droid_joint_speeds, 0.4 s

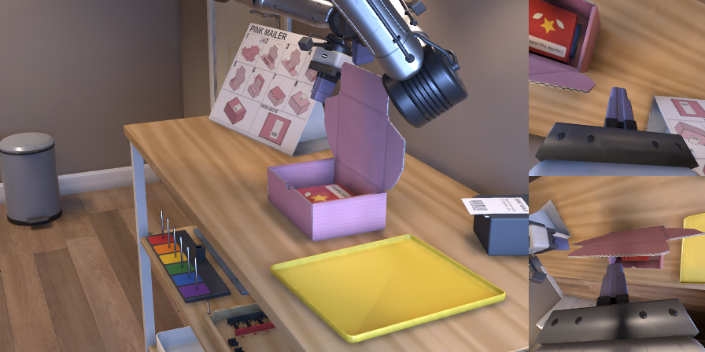R joints 34 16 -64 125 38 -101 82, 333 34 329, 13 30 -95, 1 -95 -30, 0. L joints 35 50 -66 101 74 -90 54, 356 275 192, -41 -8 -91, -15 99 -1, 0. Torso joints 674. Base. Camera -396 -1339 645, 34 88 -34, 93 -36 -1

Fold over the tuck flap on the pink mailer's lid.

[0.02, -0.01, 0.01, -0.11, 0.01, 0.07, -0.06, 1.00, 0.04, -0.09, 0.00, -0.06, 0.04, -0.06, 0.04, 1.00, 0.000, 0.000, 0.000, 0.000]
